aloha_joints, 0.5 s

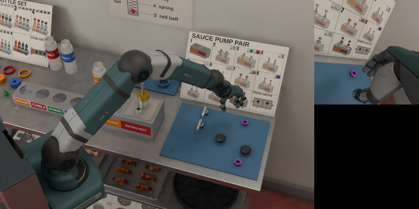R joints 5 47 84 13 2, 737 -48 148, -1 2 -100, 99 -12 -1, 42, tips 15 18 124, 21 76 126, 4 75 125. Torso joints 673. Base. Camera -166 -826 1350, 41 57 -71, 80 -61 -3
[0.095, 0.813, 1.459, 0.235, 0.032, 0.44, 0.015, 0.018, 0.124, 0.021, 0.076, 0.126, 0.004, 0.075, 0.125, 0.673, 0.000, 0.000, 0.000]

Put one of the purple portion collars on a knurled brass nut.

[0.104, 1.175, 0.987, 0.328, 0.004, 0.44, 0.015, 0.018, 0.124, 0.021, 0.075, 0.125, 0.004, 0.075, 0.125, 0.674, 0.000, 0.000, 0.000]
